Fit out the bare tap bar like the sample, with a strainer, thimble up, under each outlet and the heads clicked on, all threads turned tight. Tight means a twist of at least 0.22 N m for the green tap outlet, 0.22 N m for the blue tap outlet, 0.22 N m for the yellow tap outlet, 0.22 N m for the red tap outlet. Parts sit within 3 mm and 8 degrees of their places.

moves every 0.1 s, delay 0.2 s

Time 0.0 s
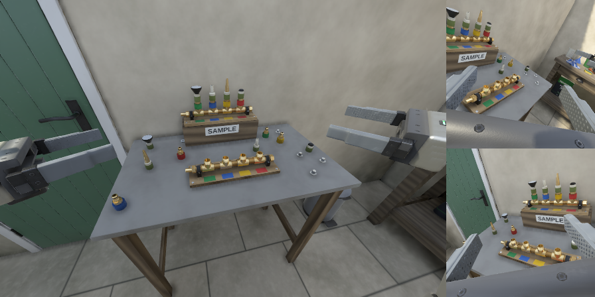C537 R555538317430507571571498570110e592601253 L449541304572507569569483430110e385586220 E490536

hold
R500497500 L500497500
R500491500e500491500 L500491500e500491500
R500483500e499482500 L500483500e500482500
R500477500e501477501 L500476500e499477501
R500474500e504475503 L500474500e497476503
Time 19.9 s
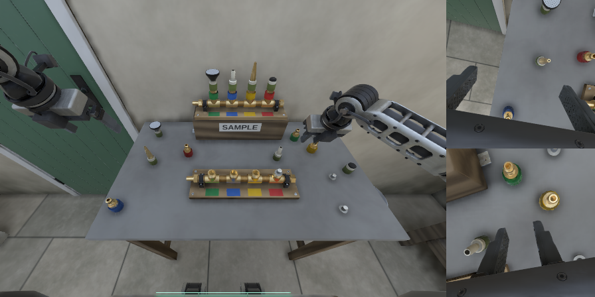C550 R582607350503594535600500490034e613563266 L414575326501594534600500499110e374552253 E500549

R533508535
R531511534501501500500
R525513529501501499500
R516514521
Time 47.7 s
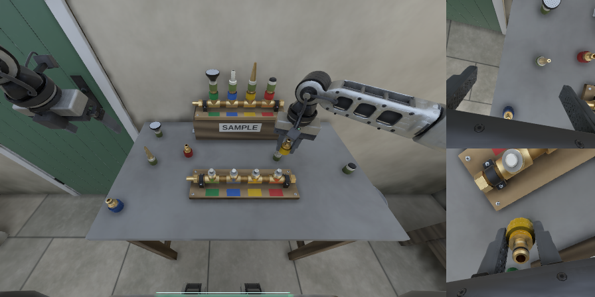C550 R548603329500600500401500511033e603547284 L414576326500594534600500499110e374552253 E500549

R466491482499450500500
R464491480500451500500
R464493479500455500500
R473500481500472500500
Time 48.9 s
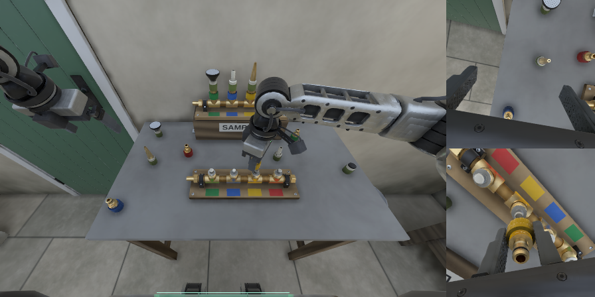C550 R523600314500600500447500415033e592547293 L414576326501594534600500499110e374552253 E500549

R504510497500496500500
R502512498
R501513500
R500511501
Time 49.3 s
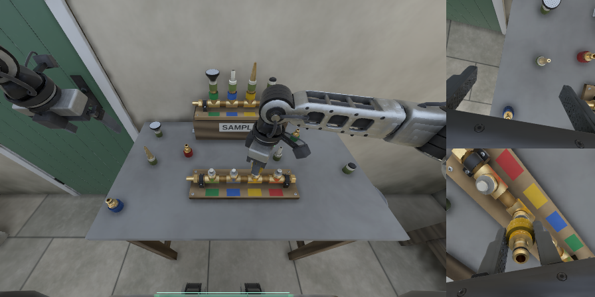C550 R525605312500600500453500412033e594549291 L414576326501594534600500499110e374552253 E500549

R500509500
R500507500
R500505500500504500500
R500503500500524500500
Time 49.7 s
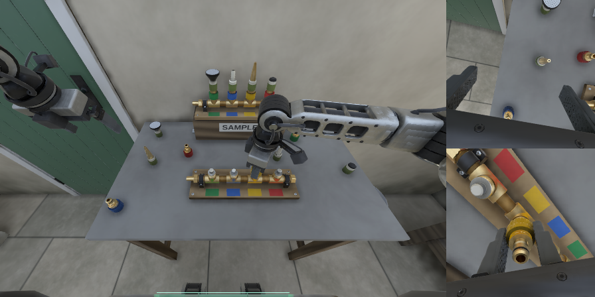C550 R525610312500600500453500412033e594551290 L414576326501594534600500499110e374552253 E500549

R500501500501546500500
R500501500500557500500
R500501500500559500500
R500501500500560500500
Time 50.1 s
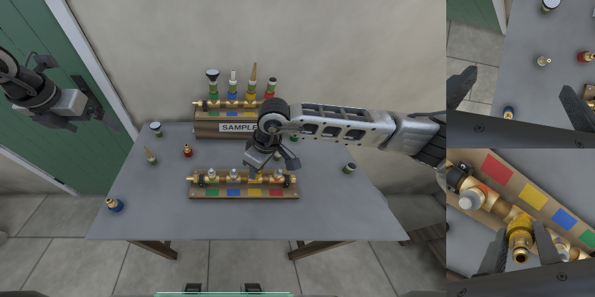C550 R525610312500600500419500442033e594553290 L414576326501594534600500499110e374552253 E500549

R500501500500560500500
R500501500500559500500
R500501500500559500500
R500501500500559500500
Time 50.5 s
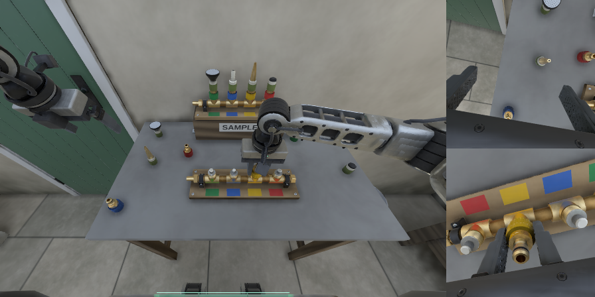C550 R525610312500600500403500526033e593556289 L414576326501594534600500499110e374552253 E500549

R500501500500559500500
R500501500500559500500
R500501500500558500500
R500501500500558500500
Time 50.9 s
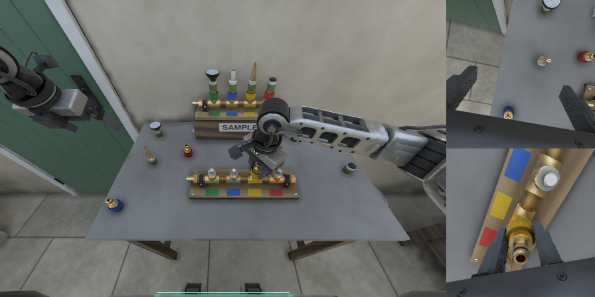C550 R525610312500600500459500591033e593560288 L414576326501594534600500499110e374552253 E500549

R500501500500559500500
R500501500500559500500
R500501500500559500500
R500501500500559500500
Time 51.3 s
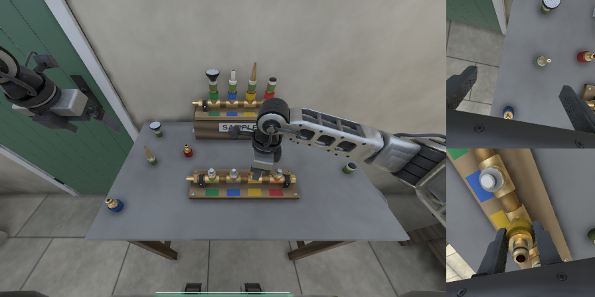C550 R525610312500600500544500590033e592565286 L414576326501594534600500499110e374552253 E500549

R500501500500559501500e499505498
R500501500500559501500e501501499
R500501500500559500500e501502499
R500501500500559500500e501500499
